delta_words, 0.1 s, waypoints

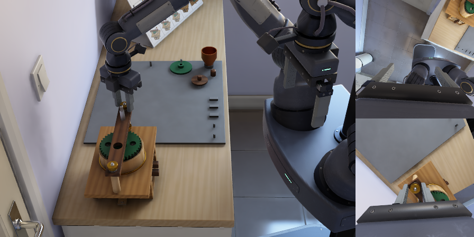R -187 884 1108, 0 100 1, 82 1 -57, 34. L 211 577 720, 0 100 0, -25 0 97, 110. Base. Camera 1070, -2 65 76, 100 4 0

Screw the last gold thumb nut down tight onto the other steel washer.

R right 0 ccw 43 L right 0 tipaway 0 B501500500
